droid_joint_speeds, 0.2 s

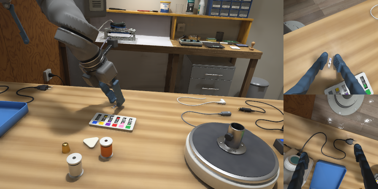R joints 83 -4 -80 81 124 -123 74, 473 136 176, 0 0 -100, -79 62 0, 124. L joints 97 -2 130 87 23 68 94, 372 525 26, -49 9 -87, 19 98 0, 17. Camera 824 841 319, -80 -40 -44, -47 88 5

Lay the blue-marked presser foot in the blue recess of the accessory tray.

[0.00, 0.00, 0.00, 0.00, 0.00, 0.00, 0.00, 0.00, -0.10, -0.04, -0.06, -0.02, 0.12, 0.00, -0.10, 0.90]
